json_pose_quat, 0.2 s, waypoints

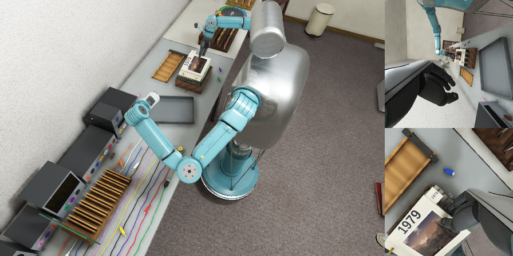R 482 -314 133, -5 82 -57, 4 -57 -82, 2, tips 16 39 123, 24 56 127, 7 56 126. L 468 293 301, 60 -33 -73, 25 94 -21, 15, tips 15 -32 125, 24 -62 125, 6 -62 126. Base. Camera 5 820 1110, 22 -51 -83, -88 -46 5
{"right": {"position": [0.482, -0.314, 0.133], "rotation": [0.461, -0.887, -0.028, 0.012], "gripper": 0.002, "thumb": [0.016, 0.039, 0.123], "index": [0.024, 0.056, 0.127], "middle": [0.007, 0.056, 0.126]}, "left": {"position": [0.468, 0.293, 0.301], "rotation": [0.337, 0.084, 0.926, -0.145], "gripper": 0.015, "thumb": [0.015, -0.032, 0.125], "index": [0.024, -0.062, 0.125], "middle": [0.006, -0.062, 0.126]}, "base": [0.000, 0.000, 0.000]}

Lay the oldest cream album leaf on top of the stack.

{"right": {"position": [0.481, -0.313, 0.133], "rotation": [0.460, -0.887, -0.029, 0.013], "gripper": 0.004, "thumb": [0.016, 0.037, 0.123], "index": [0.023, 0.056, 0.126], "middle": [0.006, 0.056, 0.126]}, "left": {"index": [0.024, -0.062, 0.126]}}
